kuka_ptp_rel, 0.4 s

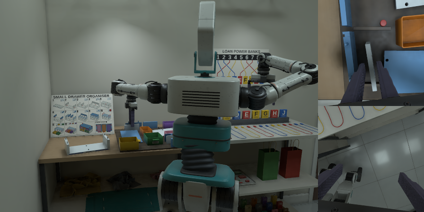R joints 127 57 -104 102 -67 102 -135, 420 -300 1138, 0 0 -100, 0 -100 0, 128. L joints 90 64 -98 62 -86 83 -56, 497 546 919, 0 0 -100, -80 -60 0, 26. Torso joints 395. Base. Camera -1282 -139 1416, 95 26 -19, 26 -96 1

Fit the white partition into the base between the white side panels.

L: PTP_REL {A1 -1.53, A2 0.00, A3 -0.14, A4 0.09, A5 0.02, A6 -1.89, A7 0.02}
L: GRIP(0.0)
